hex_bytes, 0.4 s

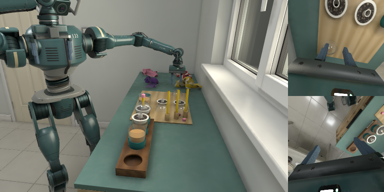R -339 139 747, 0 100 0, 76 0 65, 110. L 232 405 1324, -1 100 0, -99 -1 13, 46. Base. Camera 530, 1 36 93, 100 -1 0

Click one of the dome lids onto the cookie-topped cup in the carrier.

800800800800800800000580732896800800800953800800800
